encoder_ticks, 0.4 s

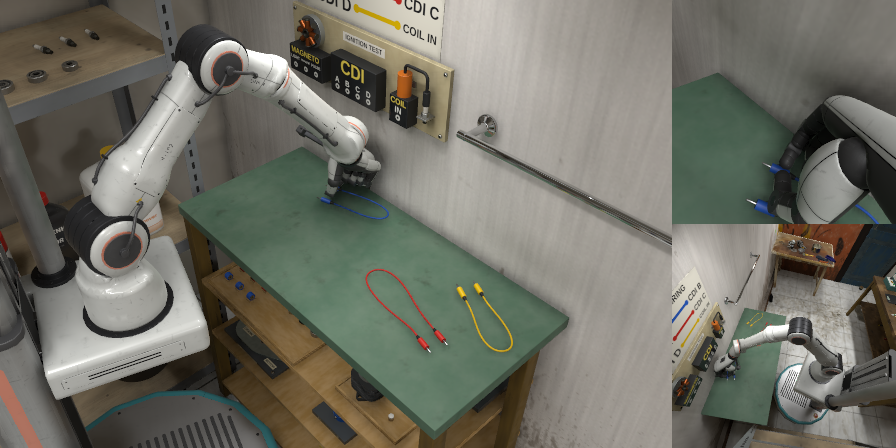R joints -16 39 100 57 32 -78, 634 296 12, -22 20 -95, 81 59 -6, 0, tips 25 52 155, 26 77 157, 9 63 91, -14 60 81, -31 59 74. Torso joints 490. Base. Camera 67 -999 1049, 31 71 -63, 91 -41 -2
1872,2497,3181,2695,2408,1157,0,25,52,155,26,77,157,9,63,91,-14,60,81,-31,59,74,490,0,0,2048

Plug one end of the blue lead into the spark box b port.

1853,2418,3227,2559,2363,1428,0,29,80,139,32,52,140,9,64,90,-14,61,80,-30,59,73,491,0,0,2048
